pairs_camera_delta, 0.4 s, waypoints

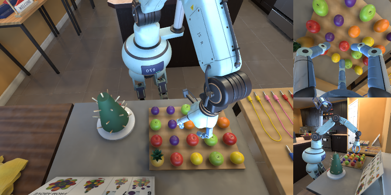R 179 108 545, -3 51 86, 100 -3 5, 58, tips 0 -43 146, 30 17 146, -30 17 146. Base. Camera 1426, -7 -60 -80

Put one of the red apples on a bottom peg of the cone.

position x=+26 y=+46 z=+37 rotation rx=-1.0 ry=+0.7 rz=+1.8 grip=+5 thumb thumb_x=+0 thumb_y=+2 thumb_z=+0 index index_x=+5 index_y=+2 index_z=+1 middle middle_x=-5 middle_y=+2 middle_z=+1 | base forward=+0 left=+0 turn_left=+0.0
